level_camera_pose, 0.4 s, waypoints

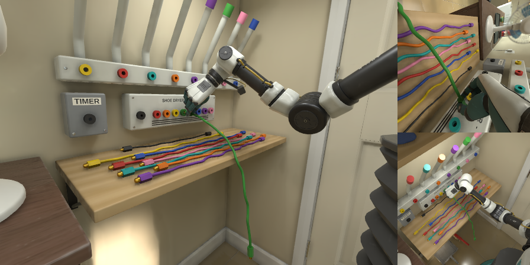R -29 75 738, -40 72 56, -60 26 -75, 4, tips 15 34 124, 15 60 125, 7 45 62, -10 44 55, -22 42 50. Base. Camera 979, 1 20 98, 100 -3 0
R493519435460572556440526425004t500500500i500500500m500500500r500500500l500500500 B500500500

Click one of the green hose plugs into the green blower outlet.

R491520436461569561435526429000t502519493i503481493r501500500
